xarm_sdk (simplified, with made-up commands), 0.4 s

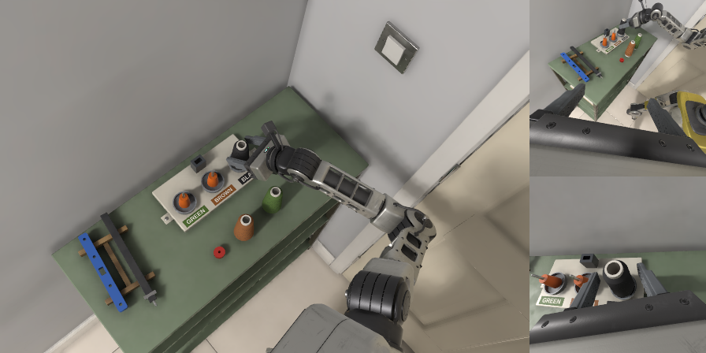R 400 -535 87, 75 -23 -62, -29 -96 0, 66. L 409 73 278, -5 -79 -62, -100 3 4, 110. Camera 270 7 1179, 4 -41 -91, -94 -31 10
right.set_servo_cartesian([399.8, -535.0, 87.4, -179.8, -51.6, -17.1])
right.set_gripper_position(512)
left.set_servo_cartesian([408.8, 73.4, 277.6, 176.3, -51.8, -88.7])
left.set_gripper_position(850)

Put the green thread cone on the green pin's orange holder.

right.set_servo_cartesian([370.9, -515.7, 108.1, -179.6, -51.1, -9.4])
left.set_servo_cartesian([408.8, 73.1, 277.7, 176.3, -51.8, -88.6])
